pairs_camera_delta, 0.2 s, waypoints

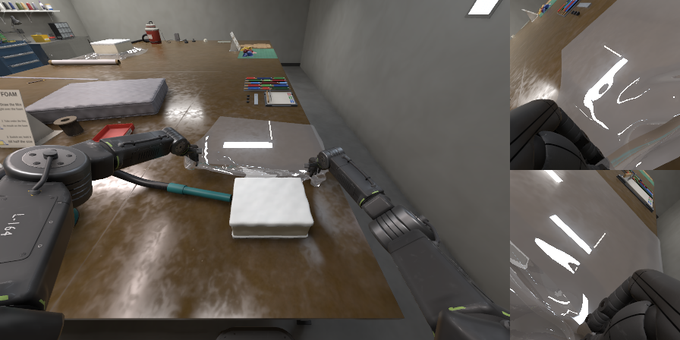R 259 17 793, 0 73 69, 1 -69 73, 0, tips 12 31 106, 19 43 106, 2 41 106, -11 38 102, -23 40 92. L -258 -33 750, -1 73 68, -1 68 -73, 0, tips 13 -31 106, 14 -41 105, 4 -40 106, -11 -38 102, -23 -40 92. Base. Head 0 43. Camera 569, 0 -73 -68

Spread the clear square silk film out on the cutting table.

R: position x=+1 y=-2 z=-2 thumb thumb_x=+2 thumb_y=+23 thumb_z=-8 index index_x=-2 index_y=-10 index_z=-4 middle middle_x=+1 middle_y=-6 middle_z=-3 ring ring_x=+0 ring_y=+0 ring_z=+0 little little_x=+0 little_y=+0 little_z=+0 | L: position x=+0 y=+0 z=+0 thumb thumb_x=+2 thumb_y=-21 thumb_z=-9 index index_x=+2 index_y=+11 index_z=-4 middle middle_x=+0 middle_y=+6 middle_z=-4 ring ring_x=+0 ring_y=+0 ring_z=+0 little little_x=+0 little_y=-1 little_z=+0 | base forward=+0 left=+0 turn_left=+0.0 | head pan=+0.2 tilt=+0.0
